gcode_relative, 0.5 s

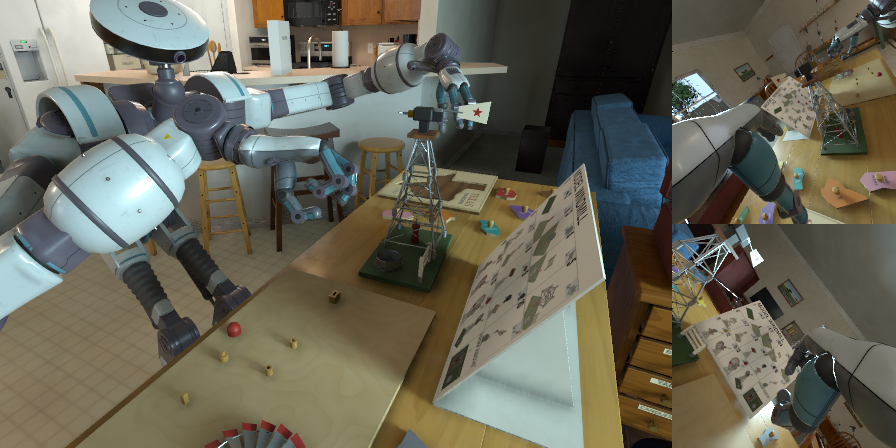R 746 -91 233, 63 -7 -77, 68 53 51, 15, tips 24 33 133, 26 83 135, 8 54 93. L 685 528 256, 20 -21 -96, -68 67 -29, 119, tips 21 14 152, 30 -130 154, 6 -130 154. Camera 1108 -537 491, -56 71 -44, 79 61 -2

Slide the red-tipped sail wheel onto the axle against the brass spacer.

T1 G91 G1 X43.6 Y-119.0 Z-56.7 A4.6 B13.8 C-7.8 S15.4
